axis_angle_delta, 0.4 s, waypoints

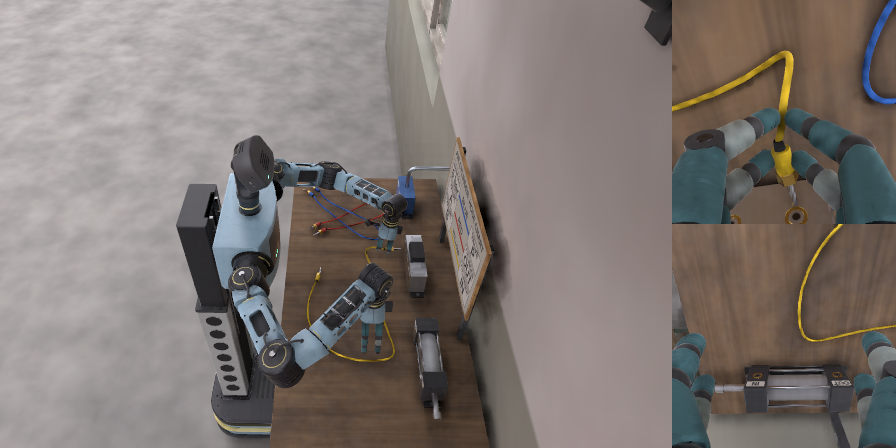R 412 -301 1118, 0 0 -100, 0 100 0, 112, tips 19 -66 131, 19 66 131, -19 66 131, -19 -66 131. L 494 187 912, -9 1 -100, 18 98 -1, 2, tips 18 8 132, 19 -11 132, -19 -14 131, -19 13 130. Base. Camera 308 -1076 2342, 0 69 -72, 100 1 1

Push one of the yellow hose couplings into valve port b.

right position: 0.0 0.0 0.0; thumb: 0.0 0.0 0.0; index: 0.0 0.0 0.0; ring: 0.0 0.0 0.0
left position: 1.9 0.1 0.0; rotation: 0.16 0.39 -0.90 3.1; gripper: 0.0; thumb: 0.1 -2.0 -1.1; index: 0.0 2.9 -1.6; middle: 0.0 2.5 -1.2; ring: 0.0 -2.3 -1.2
base: 0.0 0.0 0.0
